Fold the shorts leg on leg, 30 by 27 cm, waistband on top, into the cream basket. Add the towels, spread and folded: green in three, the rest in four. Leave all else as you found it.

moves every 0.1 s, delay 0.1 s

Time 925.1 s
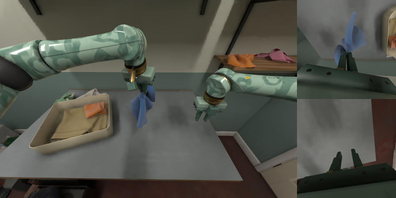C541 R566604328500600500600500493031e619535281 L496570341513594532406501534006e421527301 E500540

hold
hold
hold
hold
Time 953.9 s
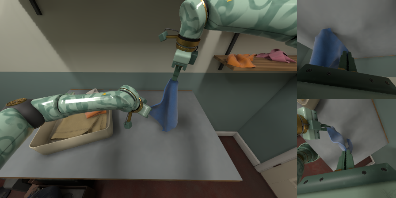C541 R529556345492598519533485593003e591510292 L498603342530583547421494560003e411560299 E500540

R502506508504495503500 L484484508497514507500
R502507508505495504500 L484483510499514509500
R502508509505494504500 L484483511499513510500
R502510510505494504500 L484482511499513510500
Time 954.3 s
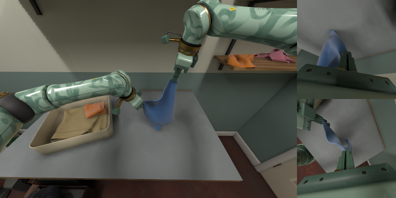C541 R530559349487596523528481594003e594514292 L491597345530587539434490574003e407553298 E500540

R503510511505495504500 L485482512500513509500
R503511511504494504500 L486482512500513509500
R503511511504494503500 L488483513499513510500
R503511512505494504500 L490484514500513510500
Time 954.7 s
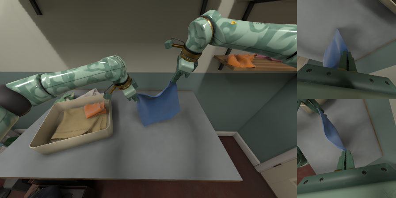C541 R531564354478593528520476595003e598520293 L484588351523592532454482587003e407547299 E500540

R503511512505494504500 L492486515502512511500
R502511511505493504500 L493486515504511511500
R502512512505493505500 L493487516505510512500
R502513512505493505500 L493487516505510512500
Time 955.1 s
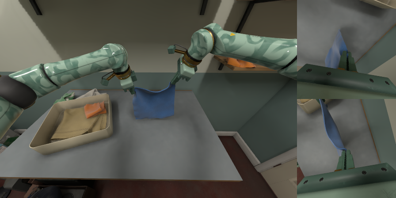C541 R532570360470590532513470595003e601526293 L480582358513594531473473593003e412542301 E500540

R502513513505493505500 L494488516505510512500
R502512513505493504500 L494489516505510511500
R502510510504494503500 L495492512504508508500
R501507506503496502500 L497495507502505505500
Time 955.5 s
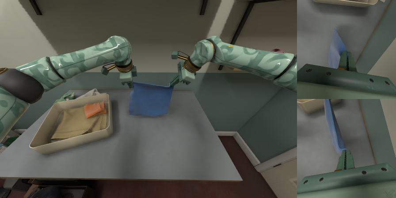C541 R533575365460585535505464593003e603533293 L478577365502593536493465593003e418538302 E500540

L498497503501502503500
L499498501501501501500
hold
L500500499
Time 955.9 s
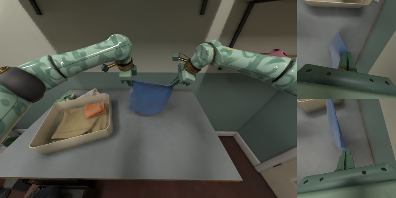C541 R533577367458584535504463593003e604535294 L477576367500593537497463593003e420538303 E500540

hold
hold
hold
hold
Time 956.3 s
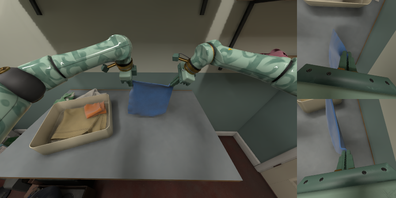C541 R533577367459584535504463593003e604535293 L477577367500593537497463593003e420538303 E500540

hold
hold
hold
hold
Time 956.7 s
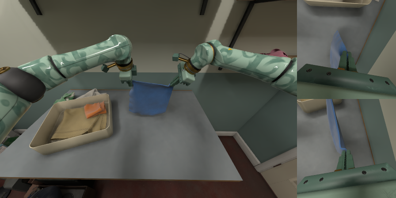C541 R533577367459584535504463593003e604535294 L477577367500593537497463593003e420538303 E500540

hold
hold
hold
hold
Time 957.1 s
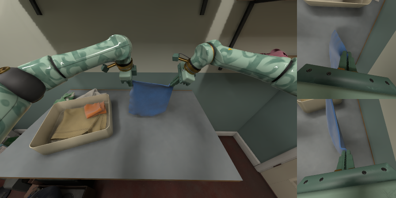C541 R533577367459584535504463593003e604535294 L477577367500593537497463593003e420538303 E500540

hold
hold
hold
hold
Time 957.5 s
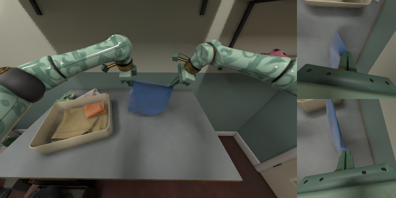C541 R533577367459584535504463593003e604535294 L477577367500593537497463593003e420538303 E500540

hold
hold
hold
hold
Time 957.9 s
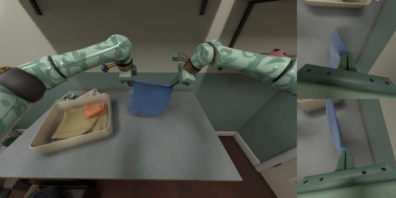C541 R533577367459584535504463593003e604535294 L477577367500593537497463593003e420538303 E500540

hold
hold
hold
hold
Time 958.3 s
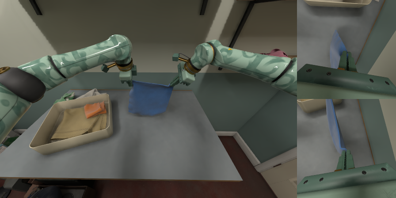C541 R533577367459584535504463593003e604535294 L477577367500593537497463593003e420538303 E500540

hold
R494504501 L493506501
R487510502 L486513502
R482515501501500501500 L482520500501500500500
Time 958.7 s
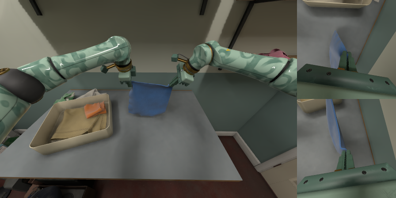C541 R531578367458584535503463593003e603535294 L475579367500593537497463593003e418538303 E500540

R481518497 L482523496
R486520487 L487523487500500501500
R492520478500499500500 L492522479
R497521470 L496522472
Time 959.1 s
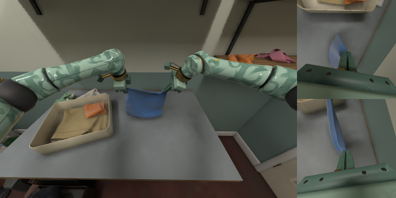C541 R525585365458583536504462592003e601539296 L469587365500593538497462593003e412544300 E500540

R498521467 L498521470
R499522469 L499522470499500500500
R499523471499500500500 L499522473
R499523473498500500500 L499523474498500500500
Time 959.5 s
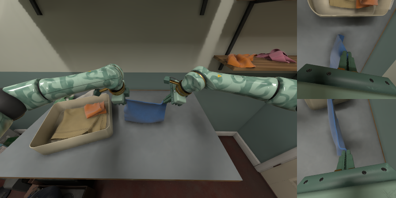C541 R524595352458583536504462592003e607543292 L468597353500593538497462593003e404549297 E500540

R500523473 L500523474
R500524473499499500500 L500522474
R501524473498499500500 L500522474499500500500
R501524473 L501523475498500500500
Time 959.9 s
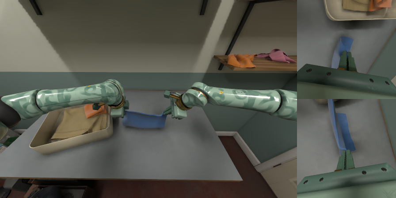C541 R524605341457584534504464593003e610548289 L468607342500593536496464593003e400553294 E500540

R500524473499500500500 L501523475
R500525473498500500500 L500523474498500501500
R500525474497500500500 L500523474497501501500
R500525474497499500500 L500524475496501500500
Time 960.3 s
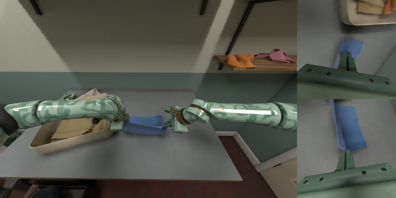C541 R524617328457585532504467594003e613554287 L468619329499594534496466594003e398558292 E500540

R500525473497499500500 L500524476497500500500
R500524473497500499500 L500523475497500500500
R500523473497500499500e501512496 L499521473497500500500
R500522471496500500500e501511496 L499519471496500500500
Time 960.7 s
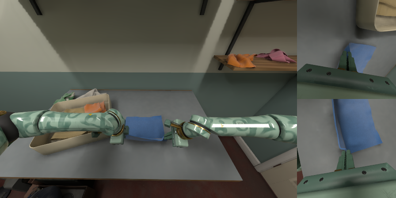C541 R524628316458586528504471596003e614561284 L468629319500596529497471596003e397564290 E500540

R500520469495500500500 L500517470495500500500
R500518468495499500500 L500516469494500500500
R500514469495499500500 L500513468495501500500
R500509474 L500508474497501500500
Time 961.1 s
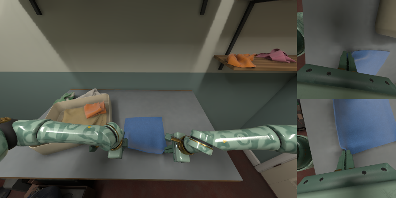C541 R524636303457588522503477597003e615566282 L468636305500597523496477597003e396569288 E500540

R500505482 L500504483
R500502490499500500500 L500502491
hold
hold
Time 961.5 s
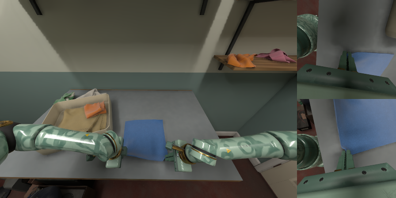C541 R524638297457588520503479598003e616569280 L468638299500598521497479598003e396571286 E500540

hold
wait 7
R500492503499500500500 L500491503499500500500
R499484507498500500500 L500482507498500500500
R499477512497500499500 L499475511497500500500
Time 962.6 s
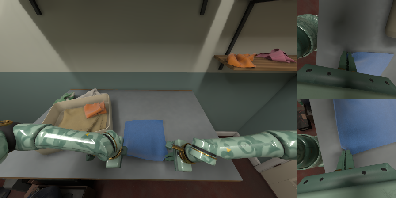C541 R524637297457588520504479598003e616568280 L468637300500598521497479598003e396570287 E500540

R499473518497500499500 L499472515497500500500
R499474522497500500500 L499474518496500500500
R499478525496500500500e496481509 L499478520495500500500
R500482529495500500500e494482510 L499482522495500500500
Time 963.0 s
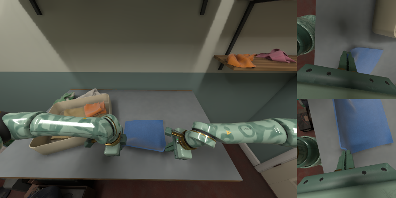C541 R523626304458589516503484599003e616560283 L467626306500599516497484599003e396562289 E500540

R500484531494500500500 L499484523495500500500
R499486533495501500500 L500487524495500500500
R499489534495501500500 L500490525495500500500
R500496533494500500500 L499496525494500500500
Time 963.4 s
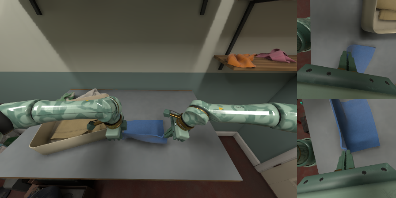C541 R523619318458590509504492600003e612554288 L467619316500600508496492600003e397556292 E500540

R500501533494500500500 L499501525494500500500
R500506532494500500500 L499507525494500500500
R500510532494501500500 L499510526493500500500
R500513531493501500500 L499513525493500499500
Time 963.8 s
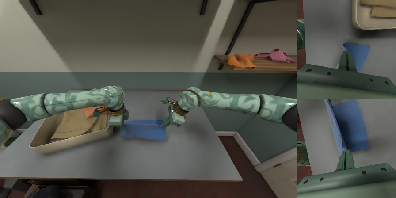C541 R523619331458591501503500600003e605554293 L467619326499600500497500600003e402556295 E500540

R500515530493500500500 L499515524493500499500
R499517528494500500500 L499518522494500500500
R500521526494501499500 L499521521494500500500
R501524524493501499500 L499525520493500500500
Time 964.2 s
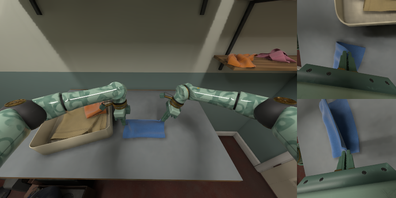C541 R523626345457590490503513599003e592558299 L466626338500599487497513599003e411561298 E500540

R501525521493500499500 L499526518493500501500
R500521515495500499500 L500521513495500501500
R500514508497500499500 L500514508497500500500
R501506503 L500506503
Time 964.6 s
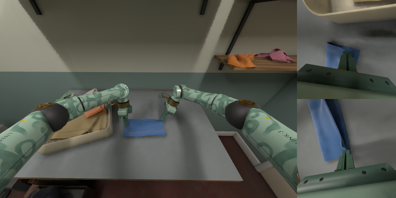C541 R522636354458589481504523597003e575565302 L466636346500597477497523597003e424567301 E500540

hold
L500501499
hold
R500500500
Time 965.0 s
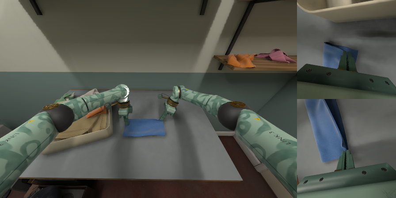C541 R523638355458589480504524597003e571566303 L466638347500597476497524597003e426568301 E500540

hold
R500500498 L500501496
R500500497 L500502492
R499500497500500501500 L499503491
R499500497 L499503492
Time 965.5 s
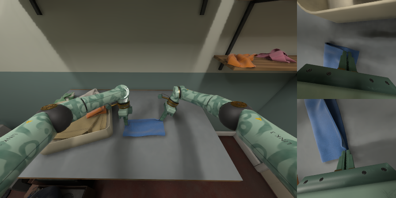C541 R523638355458589480504524597003e572566303 L466638346500597476497524597003e425568301 E500540

L500501494
R500500498
hold
hold
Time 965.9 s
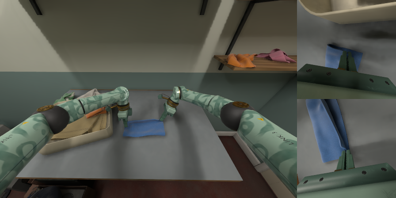C541 R522638354457588480504524597003e574566303 L466639343500597476497524597003e422568300 E500540

hold
R500500499499500500528 L500500500500500501527
hold
hold
L500499499
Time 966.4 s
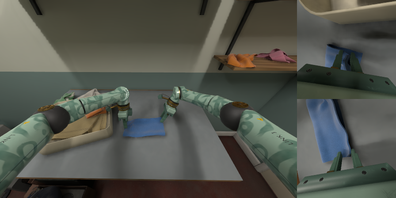C541 R522638354457588479504525597031e573566303 L466639343499597476496524597030e423568300 E500540

hold
hold
R501497500501500500500 L499496501
R503487502503500500500 L499485504502498500500
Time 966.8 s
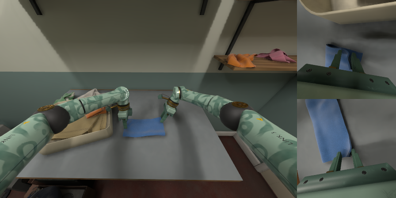C541 R522638354457588479504525597031e573566303 L466639343499597476497524597030e423568300 E500540

R505477504504501499500 L498475506504495501500
R508473503504503498500 L498473505505492501500
R511474502504506497500 L499478503505489502500
R513478500503509496500 L499483501504486502500
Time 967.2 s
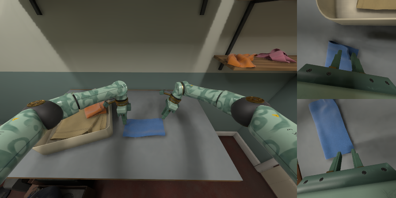C541 R525629355459590486507519598031e580561303 L465629346500598482487518598030e419563301 E500540

R514483497502510495500 L499487499503484502500
R515486494502511495500 L498491499503483502500
R515487491502511495500 L498492499503483502500
R516489490501511495500 L498493498502483502500
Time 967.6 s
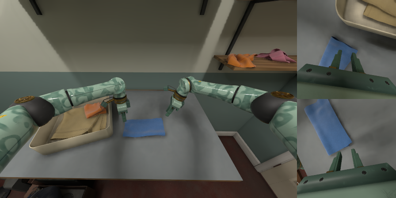C541 R530622354464593495522514597031e591554300 L465624346500599487466512593030e415559300 E500540

R516491489501511495500 L499494498502484502500
R516491489501511494500 L499495499503484502500
R516492488501511494500 L499496498503484502500
R515491488501511495500 L499498498502484501500e495492499
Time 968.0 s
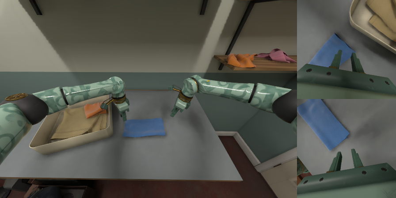C541 R538617350472596504541508591031e600549296 L464622345500600492441506580030e412556300 E500540

R515491488500512495500 L499499498502484501500
R514491489498514496500 L500499498501485501500
R513492490497515496500 L500499498501486500500
R513492489497516497500 L500499498501486499500
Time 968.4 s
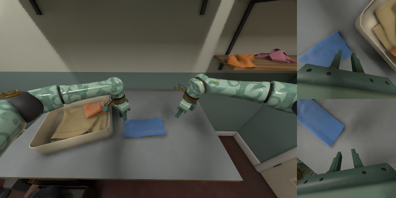C541 R544614345479597508556506582031e606545293 L464621345500600494425504567030e410553299 E500540

R513491488497516497500 L500500497500487499500
R512491488496516497500 L500500497500487500500
R512492488496516497500 L500500497500486500500
R512492488497516497500 L501501497501486499500
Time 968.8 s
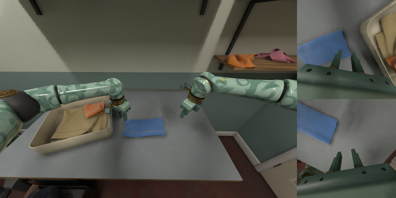C541 R550610340486599507577506563031e610542290 L463622344502600496412504547030e409552299 E500540

R513493488497517496500 L501501497501487499500
R512493487496517496500 L500501497500487500500
R512493487496516497500e506492494 L500502497500487500500
R511494487497516497500e507492493 L501503496501486499500
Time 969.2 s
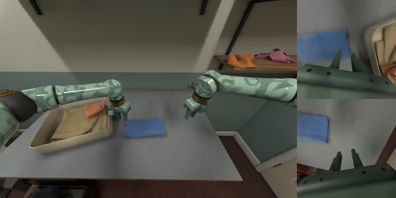C541 R556607335493600505591504542031e613539287 L464622342503600497404504528030e408552298 E500540

R511493487497516497500 L501503496501486499500
R511493486496516497500 L500503497500487500500
R510495486496515497500 L500504497500488500500
R507497489497512497500 L501504497500490500500
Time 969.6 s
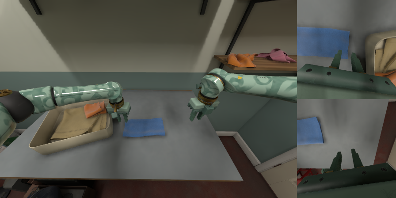C541 R560604329498600501598502518031e616536284 L464624341504600499400504508030e406551298 E500540

R504498493499508498500 L501502498500493499500
R502499497 L500500499
R501499499
hold
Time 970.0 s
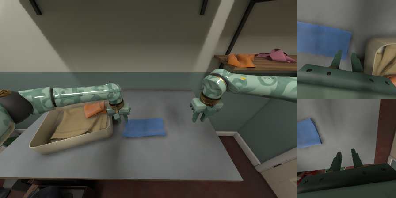C541 R562604326500600500600500508031e618536282 L464625340505600499400505500030e406551297 E500540

hold
L501506500501501500514
L503512500
L504518501500502500500
L504522501500503500500
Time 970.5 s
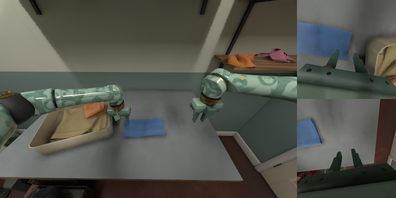C541 R562603326500600500600500508031e618536282 L465627341505600500400505501044e406553298 E500540

L503524501
L502524501501501499500
L501518500
L500511500
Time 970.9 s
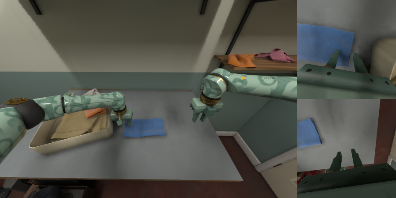C541 R562604326500600500600500508031e617536282 L466638341506600500400506504044e409560298 E500540

L500505500500500499500
hold
L500500499
hold
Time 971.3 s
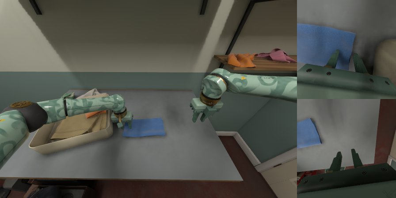C541 R562604326500600500600500508031e617536282 L466641341507600500400507504044e410562298 E500540

hold
L500501500
L500502500
L500502499
L500503499
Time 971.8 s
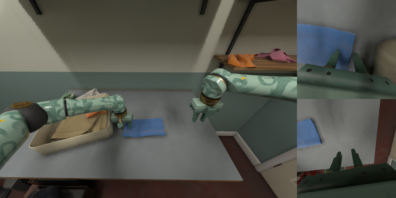C541 R562604326500600500600500508031e618536282 L466641341507600500400507504044e410562298 E500540

hold
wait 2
L500502499500500501460
L500502499500500501460
L500502499500500500460
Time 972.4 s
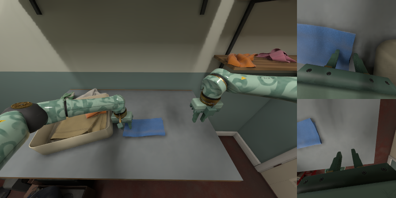C541 R562604326500600500600500508031e618536282 L466642341507600500400507504044e410562298 E500540

L499502500500500500492
hold
L500503500500500501495
L500503500500500501495
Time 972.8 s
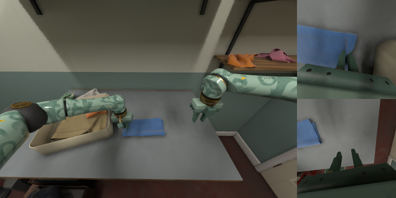C541 R562604327500600500600500508031e618536283 L467641341507600500400507504010e410562298 E500540

L499503500
hold
L499503501
hold
L499502500
hold
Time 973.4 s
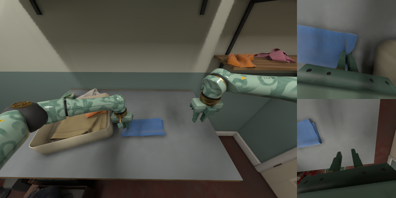C541 R562603327500600500600500508031e617536283 L466641341507600500400507504008e410562298 E500540

hold
hold
L498494501500499499500
L496485502500497497500
L494475502500496496500
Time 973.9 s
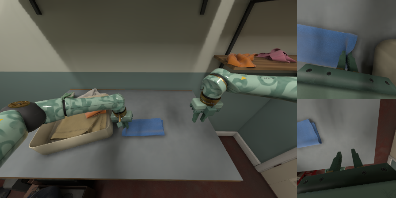C541 R562604326500600500600500508031e617536282 L466639341508600500400508503007e409561297 E500540

L492468502500496495500
L490466502500496495500
L487466503500495495500
L484467503500494495500
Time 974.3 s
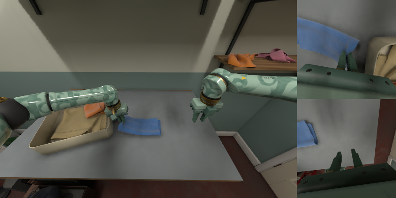C541 R562603326500600500600500508031e618536282 L462626342515599501401515496007e402555295 E500540

L482468503500493494500
L480471502500493494500
L478473502500494495500
L476477502500494495500
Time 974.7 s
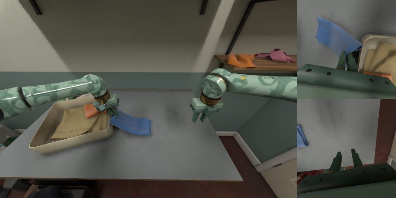C541 R562604326500600500600500508031e618536282 L454612344523597504404524486007e393550290 E500540

L474480501501494495500
L471483501501494495500
L470485500501494495500
L475490499501496496500
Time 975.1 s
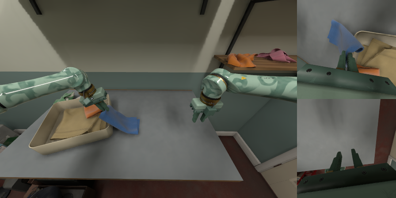C541 R562604326500600500600500508031e618536282 L442604345530595507408531478007e385547282 E500540

L483494499500497498500
L491497500
hold
hold
